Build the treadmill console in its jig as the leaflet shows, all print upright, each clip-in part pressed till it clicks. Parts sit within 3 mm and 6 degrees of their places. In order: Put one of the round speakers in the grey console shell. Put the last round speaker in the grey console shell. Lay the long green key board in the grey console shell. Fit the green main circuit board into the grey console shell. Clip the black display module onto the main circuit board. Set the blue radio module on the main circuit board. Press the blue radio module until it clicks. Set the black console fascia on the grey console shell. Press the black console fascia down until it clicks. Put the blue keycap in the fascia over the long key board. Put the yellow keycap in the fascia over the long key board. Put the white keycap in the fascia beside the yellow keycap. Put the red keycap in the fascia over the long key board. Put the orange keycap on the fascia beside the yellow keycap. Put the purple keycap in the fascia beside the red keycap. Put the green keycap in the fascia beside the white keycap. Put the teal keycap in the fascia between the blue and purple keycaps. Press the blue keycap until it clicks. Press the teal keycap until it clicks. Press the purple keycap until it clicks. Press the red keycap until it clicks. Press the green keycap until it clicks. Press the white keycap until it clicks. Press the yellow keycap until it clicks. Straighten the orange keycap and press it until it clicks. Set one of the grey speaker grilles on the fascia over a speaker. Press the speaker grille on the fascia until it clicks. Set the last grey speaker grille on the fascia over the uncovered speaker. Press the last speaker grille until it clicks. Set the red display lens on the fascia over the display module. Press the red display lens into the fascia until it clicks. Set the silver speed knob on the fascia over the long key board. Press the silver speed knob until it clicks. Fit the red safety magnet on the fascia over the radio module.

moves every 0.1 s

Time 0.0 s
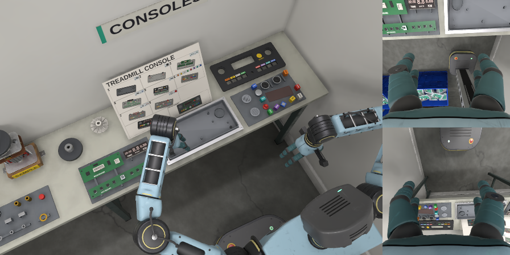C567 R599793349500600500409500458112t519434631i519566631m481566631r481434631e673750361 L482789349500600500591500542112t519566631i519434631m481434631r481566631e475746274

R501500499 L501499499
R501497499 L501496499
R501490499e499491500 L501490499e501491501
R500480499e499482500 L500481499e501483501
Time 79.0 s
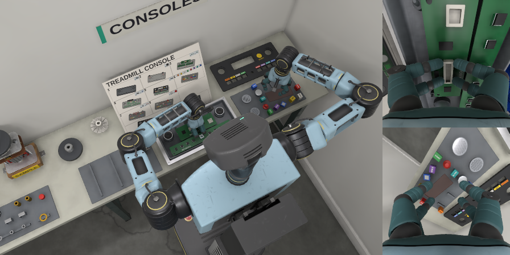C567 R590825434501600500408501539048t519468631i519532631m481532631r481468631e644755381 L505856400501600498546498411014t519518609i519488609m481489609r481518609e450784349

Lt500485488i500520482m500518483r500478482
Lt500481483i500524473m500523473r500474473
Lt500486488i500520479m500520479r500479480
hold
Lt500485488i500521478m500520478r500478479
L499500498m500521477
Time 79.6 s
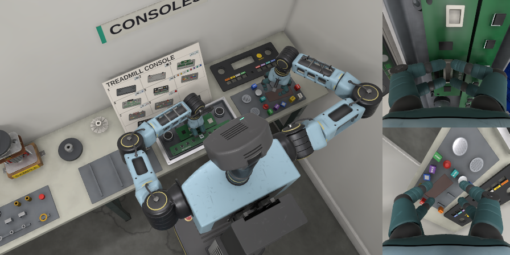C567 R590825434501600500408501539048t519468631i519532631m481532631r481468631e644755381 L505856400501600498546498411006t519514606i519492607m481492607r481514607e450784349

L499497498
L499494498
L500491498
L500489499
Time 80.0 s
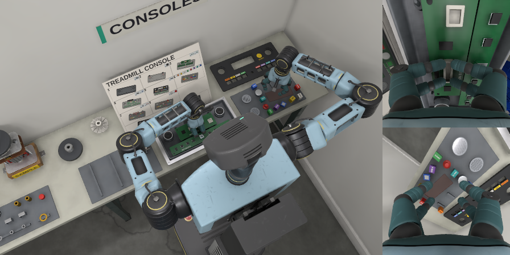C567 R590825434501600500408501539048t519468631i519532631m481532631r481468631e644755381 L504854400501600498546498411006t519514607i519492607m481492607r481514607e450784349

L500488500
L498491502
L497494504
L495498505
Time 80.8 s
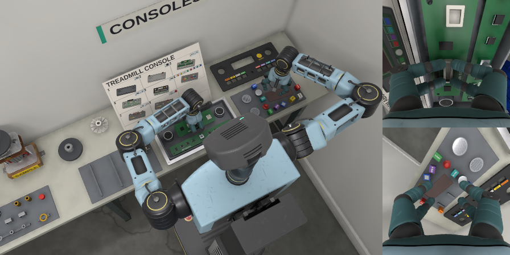C567 R590825434501600500408501539048t519468631i519532631m481532631r481468631e644755381 L503852403501600498547497412006t519514607i519492607m481492607r481514607e450782350

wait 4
L499501499
L499503500500501500500
L499506500
L500508499
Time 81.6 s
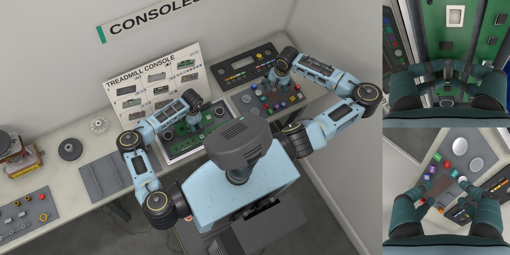C567 R590825434501600500408501539048t519468631i519532631m481532631r481468631e644755381 L503853403501600497546497411006t519514607i519492607m481492607r481514607e450782350

L500509498
L500509498
L500506499
hold
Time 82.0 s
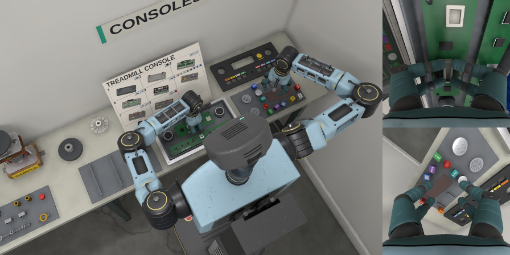C567 R590825434501600500408501539048t519468631i519532631m481532631r481468631e644755381 L503856403501600497546497411006t519514607i519492607m481492607r481514607e451784349

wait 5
Lt500492495i500512490m500513488r500487490
Lt500500499i500500499m500501500r500501500
Lt500502500i500498500m500498500r500502500
Lt500505500i500495500m500495500r500505500
Lt500509501i500486501m500486501r500509501
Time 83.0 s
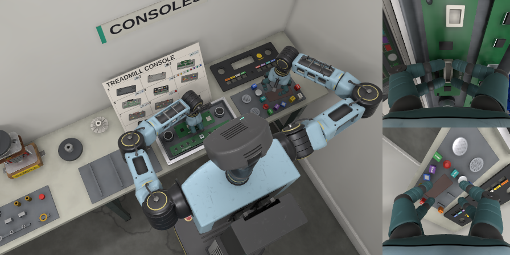C567 R590825434501600500408501539048t519468631i519532631m481532631r481468631e644755381 L503856403501600497546497411012t519517607i519489607m481489607r481517607e451784349

Lt500509502i500487502m500485501r500510502
Lt500504502m500490502r500506502
L499500499i500494501m500494501r500501501
Li500496501
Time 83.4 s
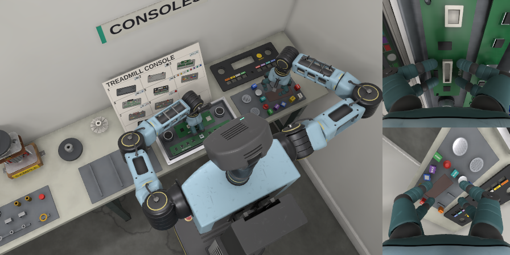C567 R590825433501600500408501539048t519468631i519532631m481532631r481468631e644755381 L503856403501600498546498411028t519523609i519479608m481478608r481523609e451784349

Lm500497501
Li500497502m500497502
Li500497502m500497502
hold
Li500497502
L499493500i500497502
L499480500m500497502
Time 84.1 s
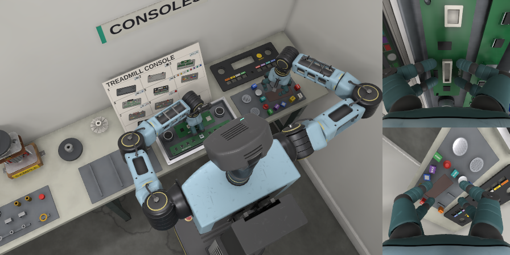C567 R590825433501600500408501539048t519468631i519532631m481532631r481468631e644755382 L503856403501600498546498411030t519523609i519477609m481477609r481522609e451783349

L498465499m500499501
L496454496i500501499m500501499
L483455489i500502499m500502499
L464466480
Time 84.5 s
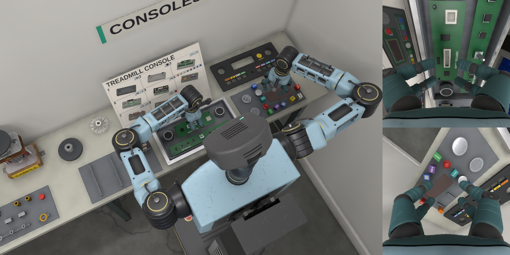C567 R590825434501600500408501539048t519468631i519532631m481532631r481468631e644755381 L501842402501600498546498411030t519523609i519476610m481476609r481522609e446778349

L444481470500500500500
L431492464e447495454
L426497460500500500500t500505503i500496503m500496503r500505503
L425500459
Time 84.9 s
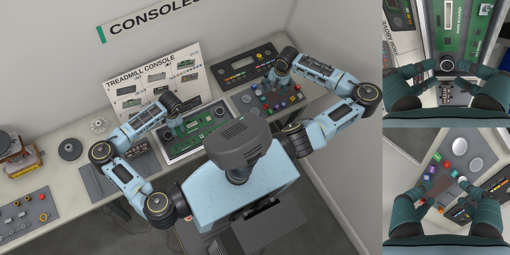C567 R590825434501600500408501539048t519468631i519532631m481532631r481468631e644755381 L483837393501600499546499411029t519523609i519477609m481477609r481522609e428775335

L426500460500500501500i500496502m500496502
L427501461
L433504464500500501500
L441510468
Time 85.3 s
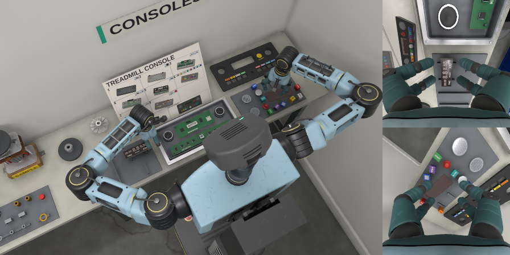C567 R590825434501600500408501539048t519468631i519532631m481532631r481468631e644755381 L458837380501600500546500411038t519527612i519473612m481473612r481527612e415771313

L456518476
L473527485
L487530492
L496526497500500501500
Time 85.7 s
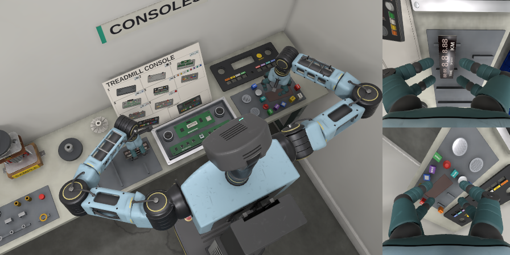C567 R590825433501600500408501539048t519468631i519532631m481532631r481468631e644755381 L443845372501600500546499411038t519528612i519473612m481473612r481527612e413772304

L499517498
hold
hold
L500500499
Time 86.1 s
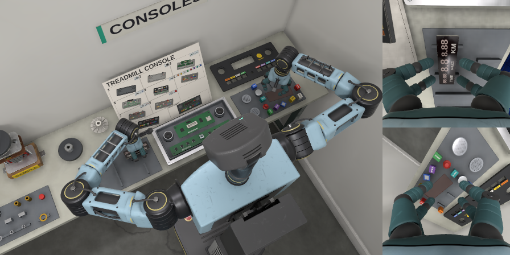C567 R590825433501600500408501539048t519468631i519532631m481532631r481468631e644755381 L442850372500600500546500411038t519528612i519473612m481473612r481527612e414773304

hold
hold
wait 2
L500506499
L500512499
